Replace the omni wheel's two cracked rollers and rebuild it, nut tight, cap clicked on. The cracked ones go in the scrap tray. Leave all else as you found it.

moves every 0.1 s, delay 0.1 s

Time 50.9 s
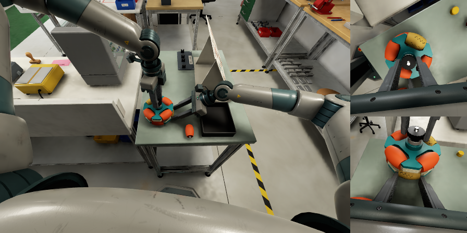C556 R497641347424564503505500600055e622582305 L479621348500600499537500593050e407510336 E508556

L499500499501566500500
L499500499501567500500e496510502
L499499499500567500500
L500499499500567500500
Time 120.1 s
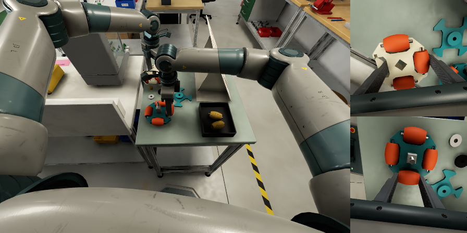C556 R493632347500600500505500600055e576561329 L474627401500600500567500426106e413537344 E508556

hold
hold
hold
R501501498
R501504498
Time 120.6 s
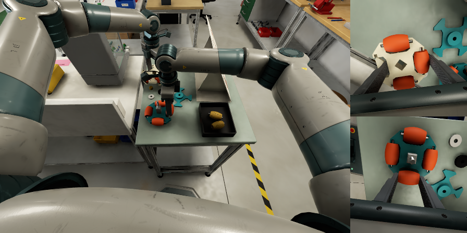C556 R493632347500600500505500600055e576561329 L474627401500600500567500426106e413537344 E508556

R501508498
R501511499
R501513499
R501514499
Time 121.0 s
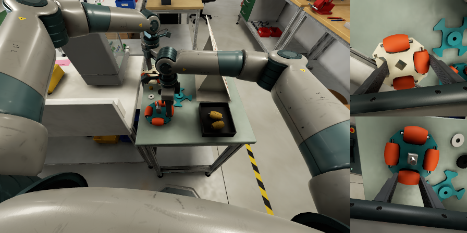C556 R493634347500600500505500600055e576563329 L474627401500600500567500426106e413537344 E508556

hold
R501504498
hold
hold
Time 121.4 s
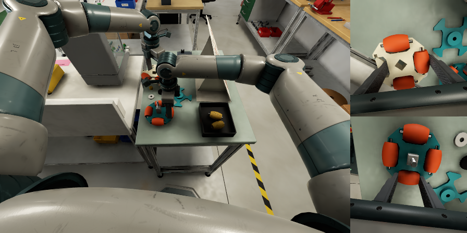C556 R493638347500600500505500600055e576565329 L474627401500600500567500426106e413537344 E508556

R501500499500500500517
hold
hold
hold
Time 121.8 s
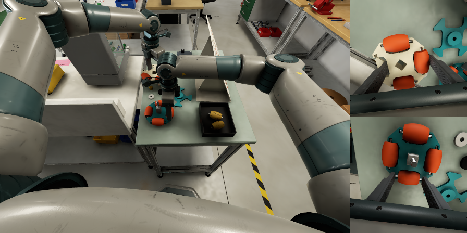C556 R493639347500600500505500600072e576565329 L474627401500600500567500426106e413537344 E508556

R501496498
R502484497
R505471494500500500497
R517467482
